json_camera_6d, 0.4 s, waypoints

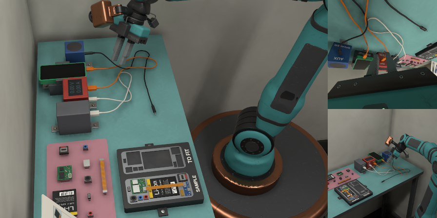R -136 -151 1401, -37 88 29, 79 46 -41, 20. Camera 1806, 5 -71 -70
{"arm": {"position": [-0.136, -0.151, 1.401], "rotation": [0.494, -0.079, 0.866, 0.788, 0.462, -0.407], "gripper": 0.020}}

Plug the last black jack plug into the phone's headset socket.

{"arm": {"position": [-0.072, -0.100, 1.367], "rotation": [0.126, -0.197, 0.972, 0.983, 0.159, -0.095], "gripper": 0.020}}
